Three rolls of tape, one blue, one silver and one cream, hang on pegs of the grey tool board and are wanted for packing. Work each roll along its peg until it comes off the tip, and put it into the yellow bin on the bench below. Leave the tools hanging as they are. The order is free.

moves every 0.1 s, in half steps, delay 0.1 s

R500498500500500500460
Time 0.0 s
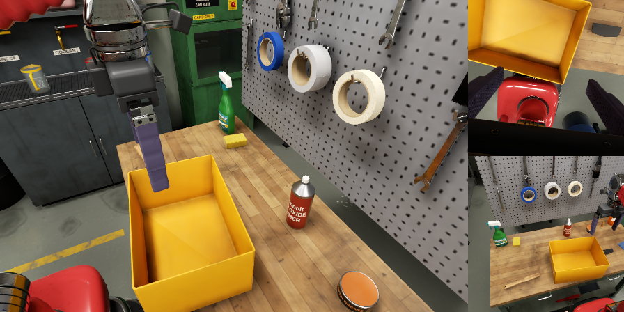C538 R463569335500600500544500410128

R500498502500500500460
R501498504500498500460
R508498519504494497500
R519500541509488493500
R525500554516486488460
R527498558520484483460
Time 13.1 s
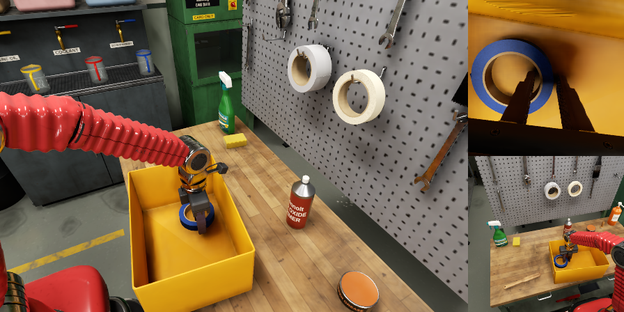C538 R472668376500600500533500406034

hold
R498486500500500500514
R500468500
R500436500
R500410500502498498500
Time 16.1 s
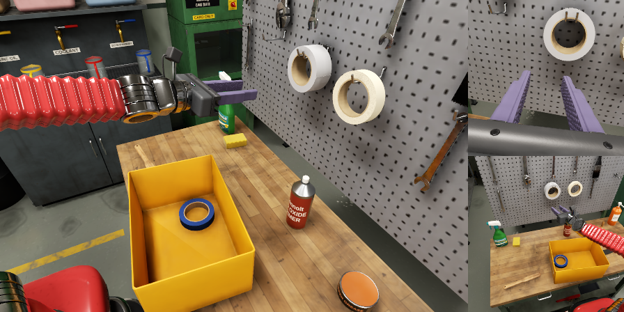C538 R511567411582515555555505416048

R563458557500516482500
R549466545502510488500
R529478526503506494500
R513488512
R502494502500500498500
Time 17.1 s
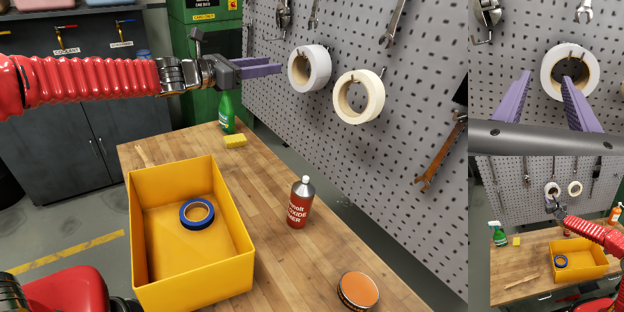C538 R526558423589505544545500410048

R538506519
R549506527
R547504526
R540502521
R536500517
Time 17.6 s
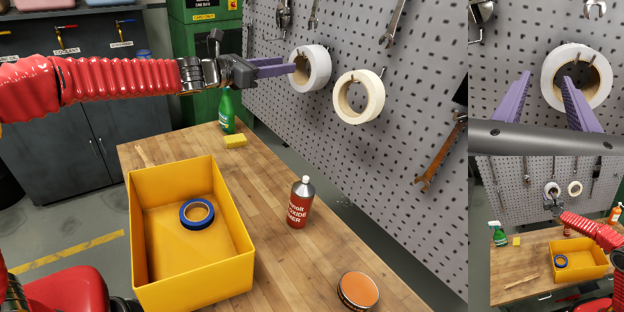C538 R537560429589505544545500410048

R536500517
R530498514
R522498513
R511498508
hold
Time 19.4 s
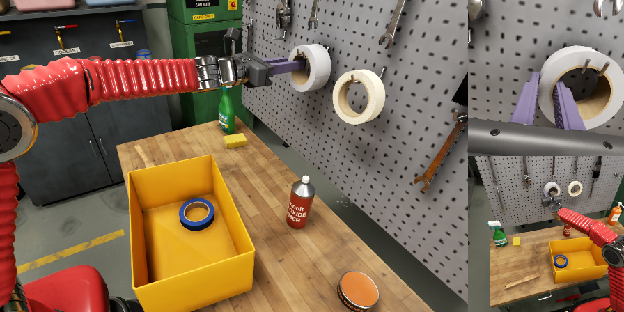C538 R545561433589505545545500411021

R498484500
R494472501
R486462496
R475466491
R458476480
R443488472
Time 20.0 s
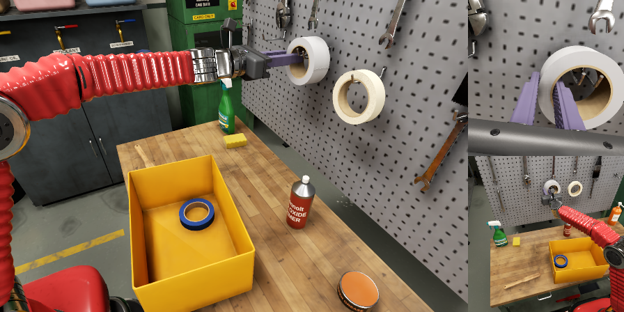C538 R540554432589505545545500411021

R436494467
R438496468
R449496473
R464498481
R483498490
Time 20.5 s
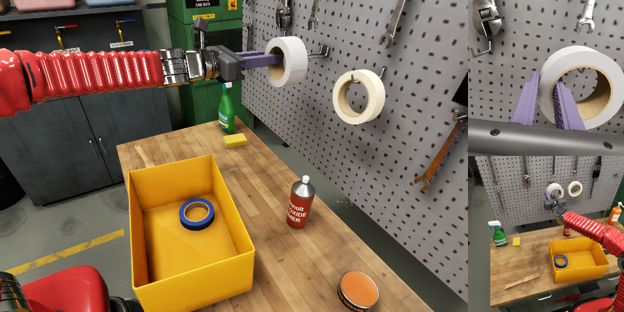C538 R525554424589505545545500411021

R494496497
hold
hold
R498498500
R493500495
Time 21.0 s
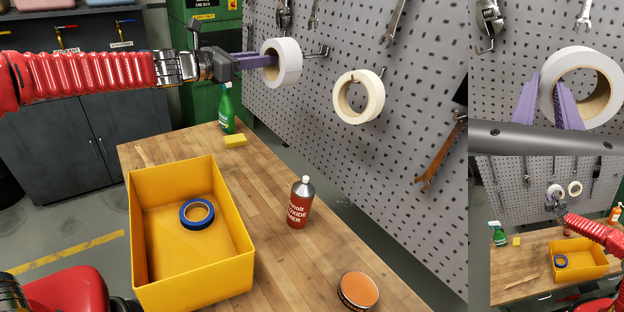C538 R524554423589505545545500410021

R474508480498496502500
R452520465499490506500
R432530453500484512500
R423538445502478516500
R424538446502478518500
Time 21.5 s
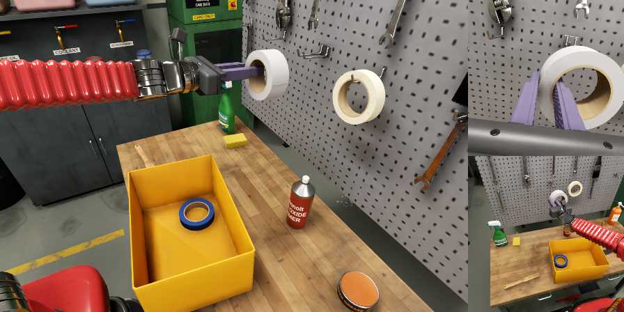C538 R510561414583512555555505416021

R430536450501480520500
R430536450501484522500
R423540443499484526500
R419544441497484526500
R419544439494488527500
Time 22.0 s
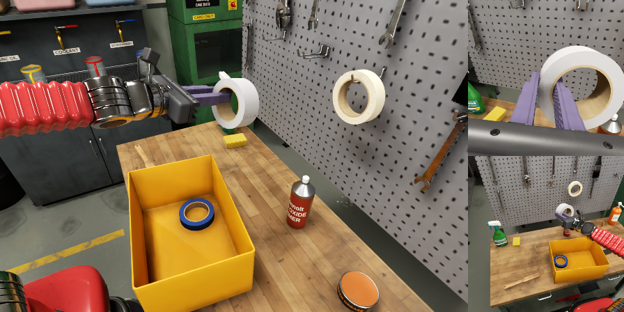C538 R488572399568528568565519426021

R419546439492492529500
R418546435490494531500
R420550435488496531500
R425560440484498532500
R434566447482500532500
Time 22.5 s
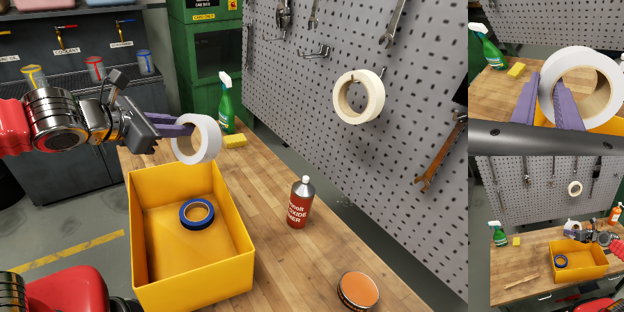C538 R466587382553552567561531427021

R447570457480502532500
R458570466476504531500
R469570476474504531500
R476568481474504529500
R484568486474504529500
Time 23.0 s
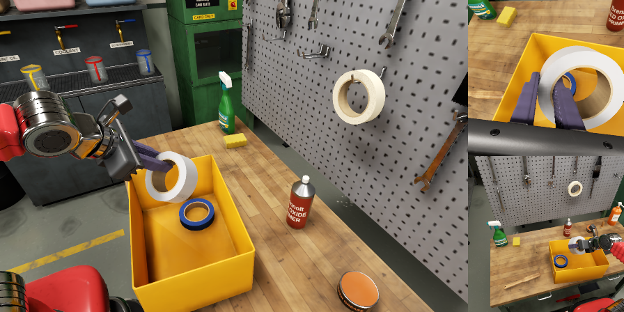C538 R455607373536578551549531418021

R487564488472506527500
R491562491473506525500
R493560493471504524500
R495558491471504524500
R495558491469506522500
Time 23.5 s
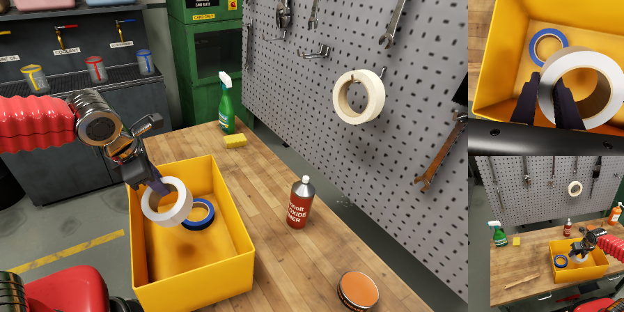C538 R453624370517595526538518410021

R493560491467506520500
R493566491469504518500
R495580493476502515500
R497594494482502512500
R497602496
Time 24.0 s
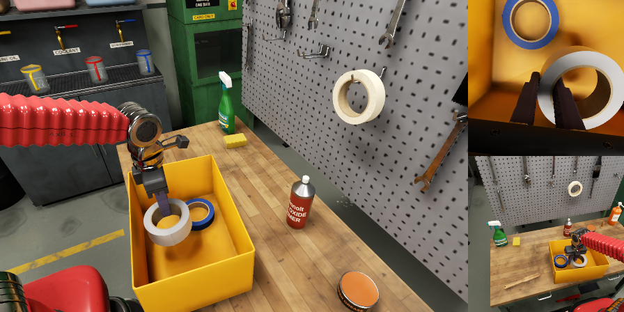C538 R451646368501600501533501406021

R498594500498500502500
R498574500
R500552500
R498534498
R500520500
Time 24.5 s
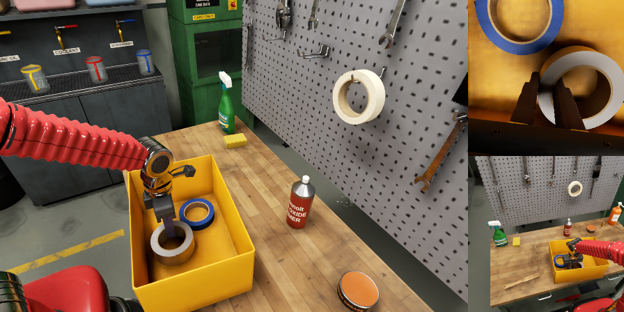C538 R451665368500600501533500406021

R500506500
hold
hold
R500500500500502500513
R500496500
hold
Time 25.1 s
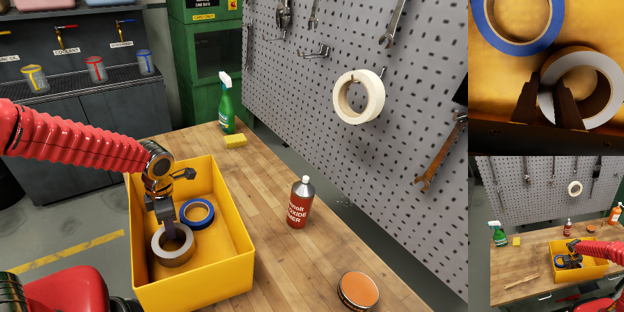C538 R451666368500600500532500405021

hold
hold
hold
hold
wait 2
R500478500500500500514
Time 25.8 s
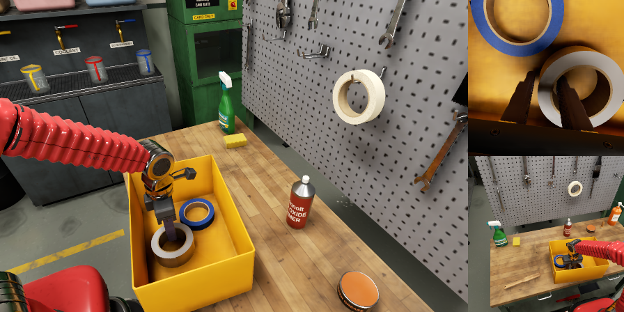C538 R451666368500600500532500405034

R500456500500500498500
R500426500503498496500
R502404502507498493500
R505400505516498484500
R507410507523496477500
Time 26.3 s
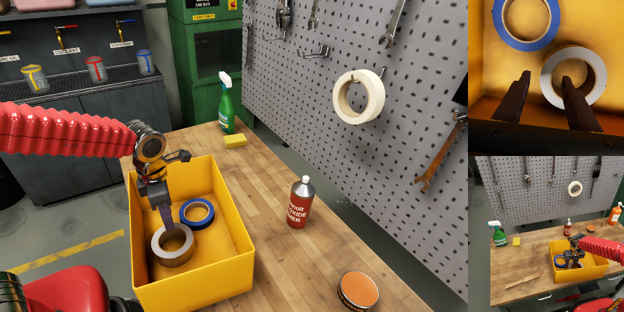C538 R452646369507600507534504406048

R507418507526494473500
R507422507526494473500
R507424507526494473500
R507422507524494471500
R507420507524494471500
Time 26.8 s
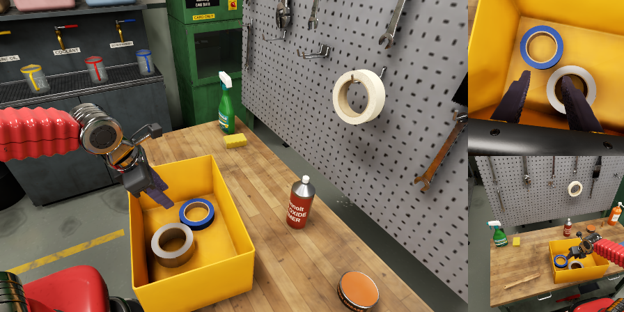C538 R454625371531590531542516411048

R509418507524494471500
R515416508524496469500
R521412509522496469500
R533408508522498469500
R547404508520500468500
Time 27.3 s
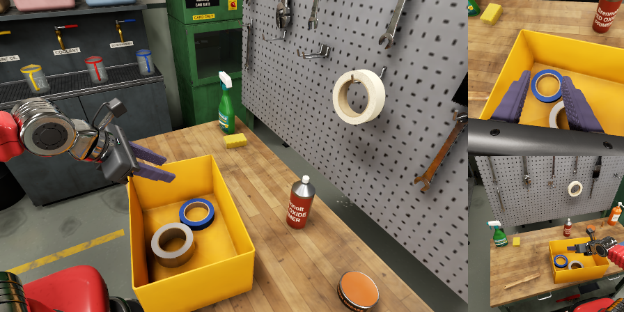C538 R459602373553569550551522417048

R563408508518504468500
R579414511516506470500
R593426512512506471500
R601438511508508473500
R607450512507508475500
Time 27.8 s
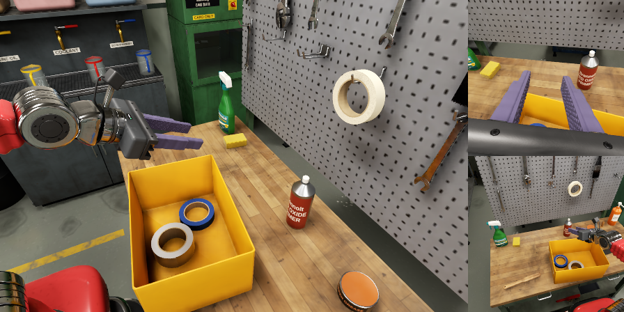C538 R481580376571546554552518417048

R609458512505508474500
R612462511503508474500
R612462511503508476500
R612464509503508476500
R610464510503506474500
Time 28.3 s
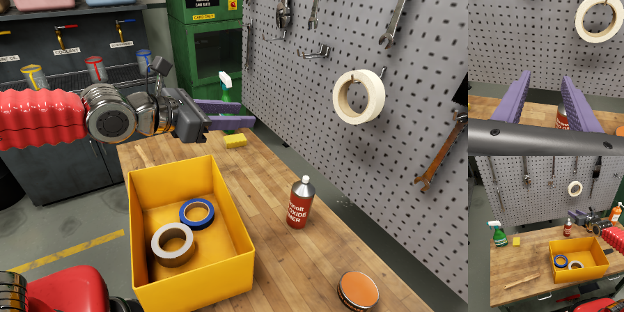C538 R511570379582527550550509414048

R610462510504506472500
R610462509504508472500
R604464508503508476500
R594468508502506482500
R566478507501504490500
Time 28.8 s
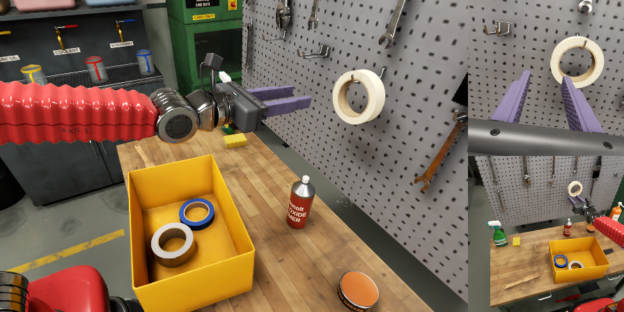C538 R540560382589508545546500411048

R536488505503502494500
R512492502
R504498501
hold
hold
R510500503
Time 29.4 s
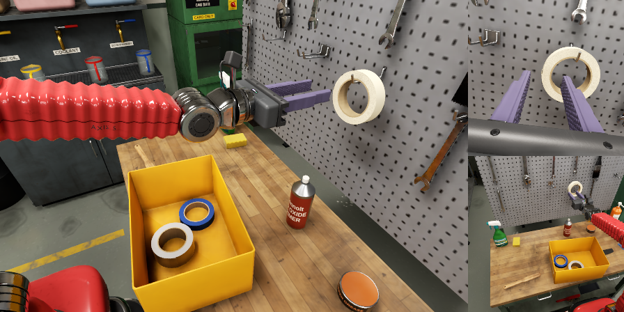C538 R545559382589505545545500411048

R525504511
R542510520
R549510523
R547506522
R540502519
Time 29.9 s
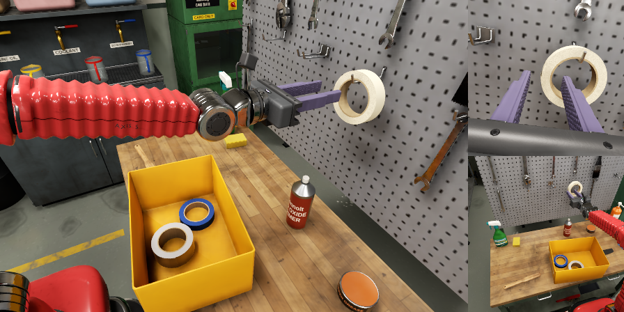C538 R554561387589505545545500411048

R532500516
R526500514
R513498506
hold
R498496500
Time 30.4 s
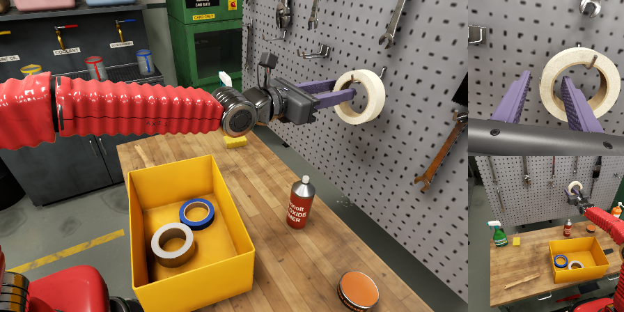C538 R561562390589505545545500411048

R500498500500500500460
R500498500500500500460
R498498500500500500460
R498498500
R500496500500500500462
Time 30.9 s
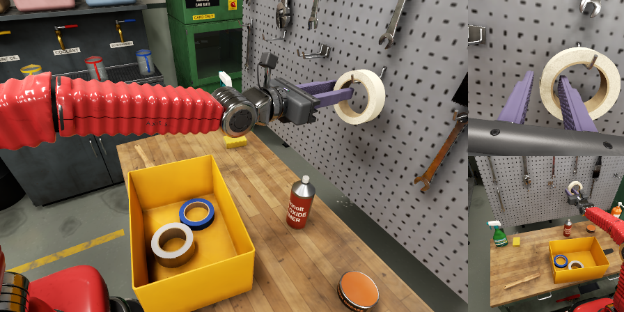C538 R561562390589505545545500411029

hold
hold
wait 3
R496484497
R493470495
R483464490
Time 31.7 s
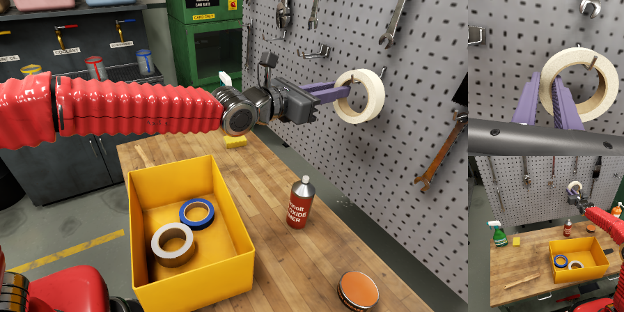C538 R561560390589505545545500411019

R472468486
R455478478
R441490470
R447496473
R462498481
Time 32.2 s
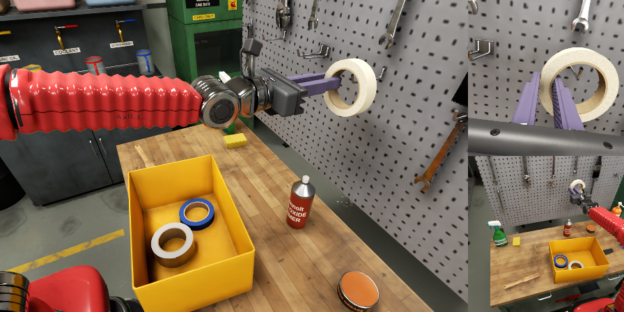C538 R550555384589505545545500411019

R481500491
R492498497
hold
hold
R494500497
R485506492498500502500
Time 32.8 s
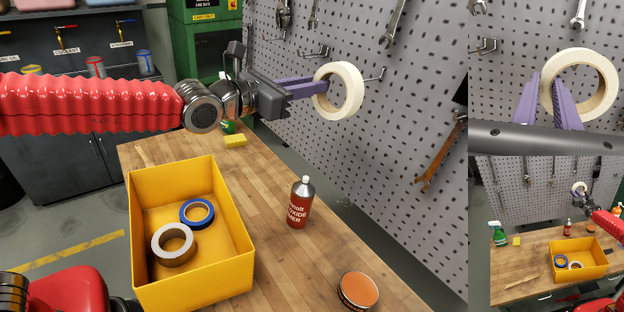C538 R546555383589505545545500411019

R460520481495500509500
R437536471491500521500
R420546465490500529500
R414554460487500535500
R410554460485500536500
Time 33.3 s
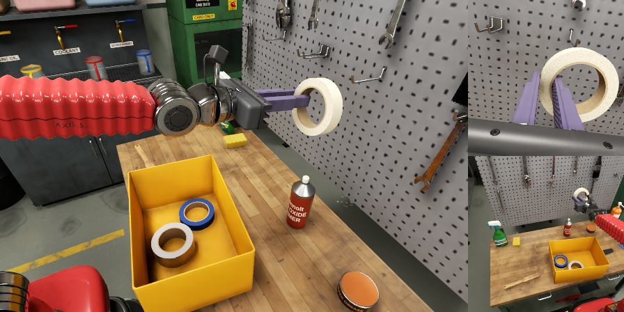C538 R531564376587522544545503411019

R410556460485500538500
R411554458487500539500
R410556460485500538500
R414556460485502536500
R420558463485502536500
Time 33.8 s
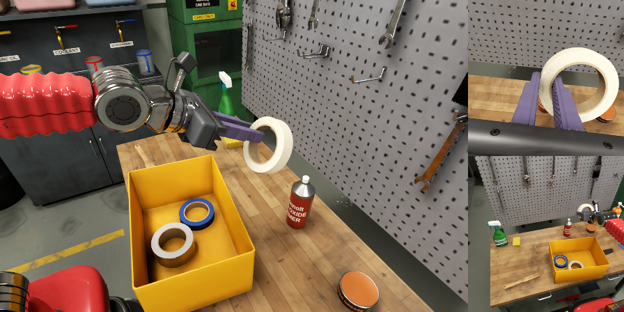C538 R506580365573556539543506410019

R428560466483502536500
R437564471481502536500
R449566477483502536500
R458566480483502538500
R466566483481502536500
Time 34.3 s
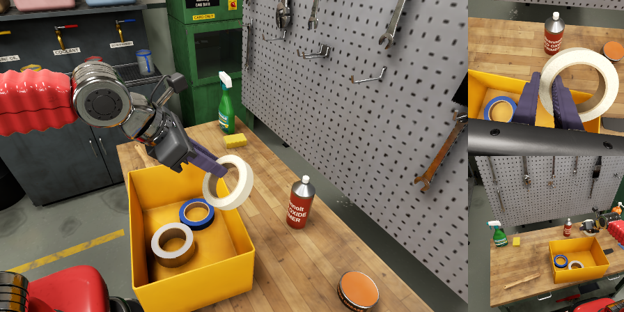C538 R488598357551581528539507408019

R474566486481502536500
R477564489481502536500
R481562489481504534500
R485560492481504534500
R489562494481502534500
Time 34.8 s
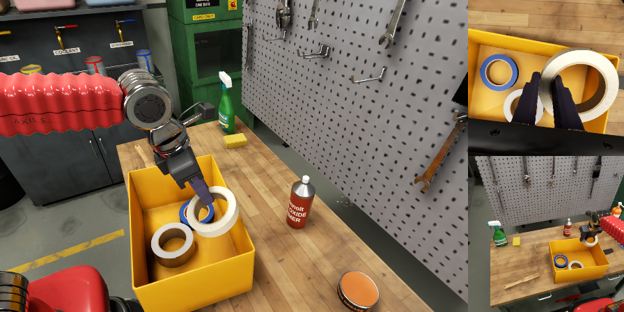C538 R482615354522597511534503406019

R493572495484502530500
R493586495487502524500
R494598497492500513500
R498604500497500504500
R498606500
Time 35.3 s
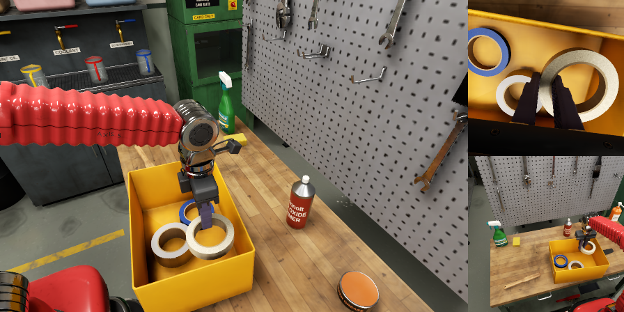C538 R480639353500600500533500406019

R498606498
R498592498
R500576500
R500556500
R500538500
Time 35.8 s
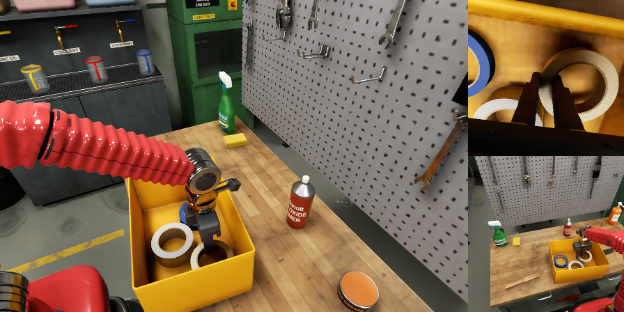C538 R480665353500600500533500406019

R500518500
hold
hold
R498500500500500500515
R498498500
R498496500
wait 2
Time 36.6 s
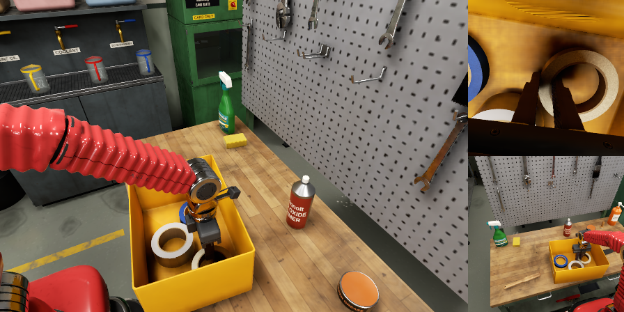C538 R480668353500600500533500406023

hold
hold
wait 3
R500482500500500500514
R500464500
R500436500
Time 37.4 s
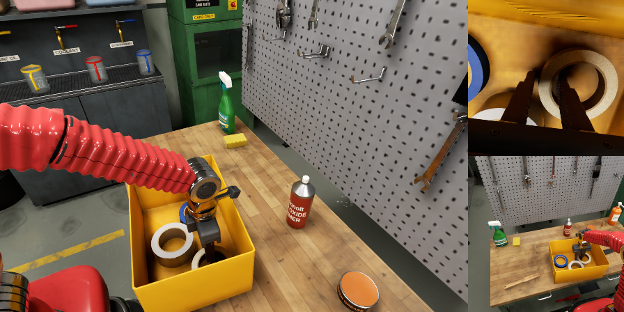C538 R480666353500600500533500406034

R500412500
R500398498
R502396500
R500394500
R500394500
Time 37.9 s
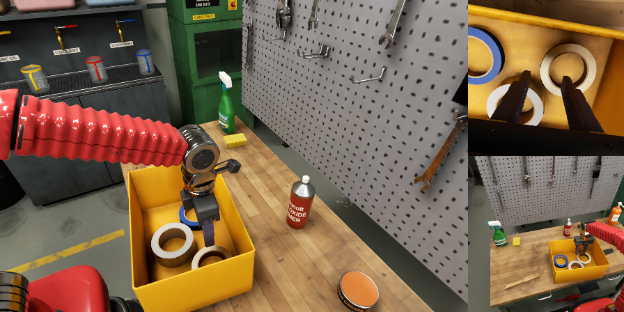C538 R480641353500600500533500406048

R500394500
R500396500
R500398500
R500404500
R500428500
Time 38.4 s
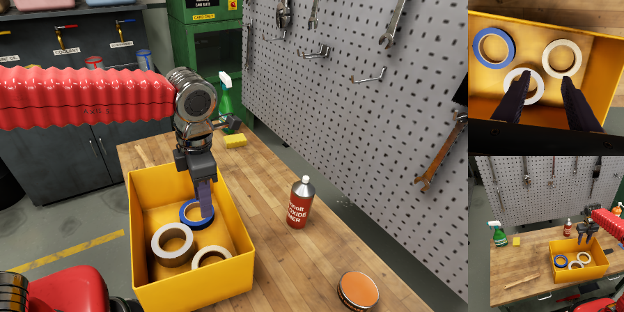C538 R480613353500600500533500406048

R500454500
R502478500
hold
hold
hold
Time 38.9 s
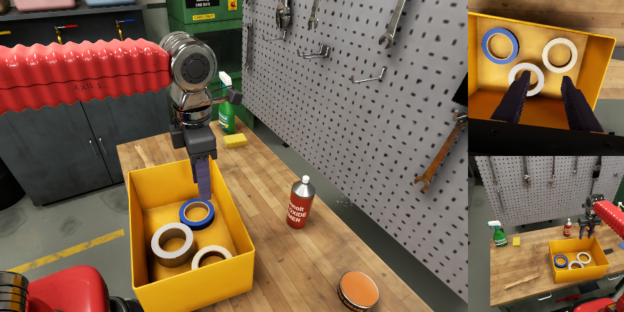C538 R480604353500600500533500406048

hold
hold
hold
hold
hold
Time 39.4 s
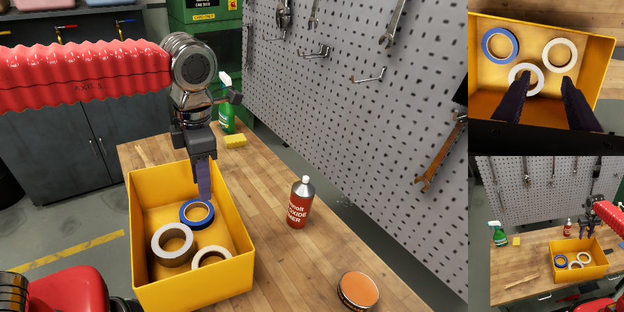C538 R480604353500600500533500406048

hold
hold
hold
hold
hold
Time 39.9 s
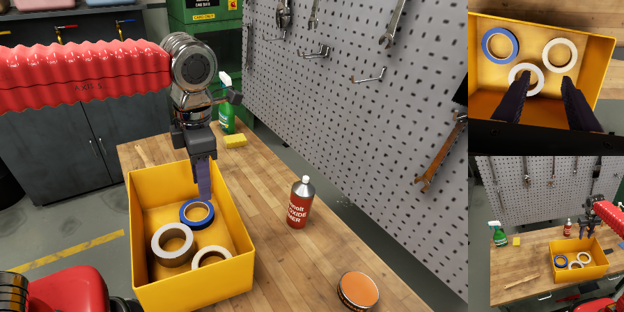C538 R480604353500600500533500406048

done
